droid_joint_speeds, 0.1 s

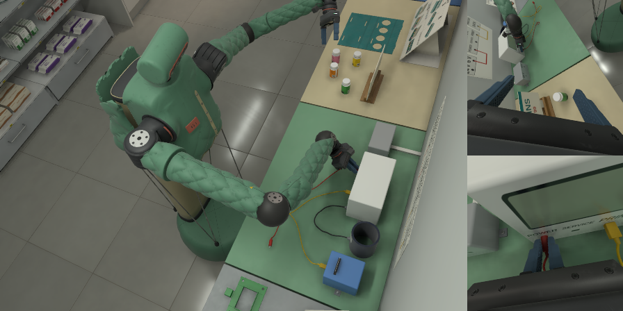R joints 88 5 -114 97 -140 72 106, 769 215 50, 67 4 -74, 7 -100 0, 12. L joints -26 56 57 109 -64 101 -124, 454 687 296, 31 -71 -63, -61 36 -71, 110. Torso joints 743. Base. Camera 967 -737 1649, -38 41 -83, 87 47 -16

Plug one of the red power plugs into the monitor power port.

[-0.01, 0.03, 0.02, 0.02, -0.02, -0.04, 0.02, 0.69, 0.00, 0.00, 0.01, 0.00, 0.00, 0.00, 0.00, 0.00, 0.000, 0.000, 0.000, 0.00]
